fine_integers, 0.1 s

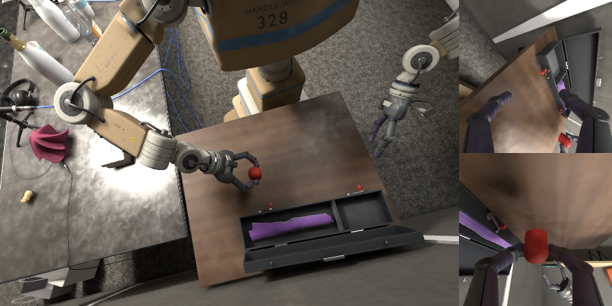R 366 -229 97, 28 64 -71, -91 41 1, 35, tips 0 -25 145, 0 27 146. L 423 122 107, 52 -46 -72, 56 -46 69, 80, tips 0 48 146, 0 -48 146. Base. Camera 526 -271 797, -34 -1 -94, 35 93 -14
36607,-22923,9723,-13242,20434,5507,3499,0,-2484,14544,0,2675,14642,42315,12228,10696,21833,10219,3916,7976,0,4824,14618,0,-4812,14650,0,0,0

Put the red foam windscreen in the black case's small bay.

39950,-18803,9707,-11897,21003,4934,1856,0,-2081,14497,0,2022,14542,42302,12240,10675,21822,10218,3901,7991,0,4849,14617,0,-4758,14705,-2,4,-1
